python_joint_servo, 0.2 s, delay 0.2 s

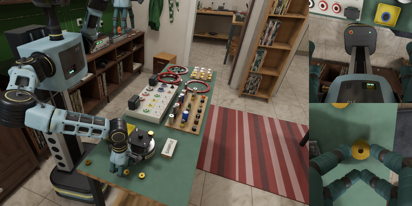R joints 94 61 -115 85 -86 68 -54, 502 -381 31, 0 0 -100, -22 -98 0, 18, tips 18 -17 131, 19 17 131, -19 6 127, -19 -7 127. L joints 154 -6 -128 47 -18 111 -46, 412 0 510, 0 0 -100, 0 -100 0, 112, tips 19 66 131, 19 -66 131, -19 -66 131, -19 66 131. Torso joints 674. Base. Camera 702 -811 680, -14 82 -56, 98 19 3
right.servo_j([1.644, 1.065, -2.013, 1.486, -1.507, 1.193, -0.946])
right.gripper.move(0.018)
right.move_thumb(0.018, -0.017, 0.131)
right.move_index(0.019, 0.017, 0.131)
right.move_middle(-0.019, 0.006, 0.127)
right.move_ring(-0.019, -0.007, 0.127)
left.servo_j([2.684, -0.106, -2.226, 0.816, -0.321, 1.938, -0.806])
left.gripper.move(0.112)
left.move_thumb(0.019, 0.066, 0.131)
left.move_index(0.019, -0.066, 0.131)
left.move_middle(-0.019, -0.066, 0.131)
left.move_ring(-0.019, 0.066, 0.131)
torso.move(0.674)
base.move(0.000, 0.000, 0.000)

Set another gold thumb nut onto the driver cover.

right.servo_j([1.653, 1.070, -2.009, 1.494, -1.506, 1.207, -0.945])
right.gripper.move(0.003)
right.move_thumb(0.018, -0.007, 0.127)
right.move_index(0.019, 0.001, 0.125)
right.move_middle(-0.019, 0.002, 0.125)
right.move_ring(-0.019, -0.004, 0.125)
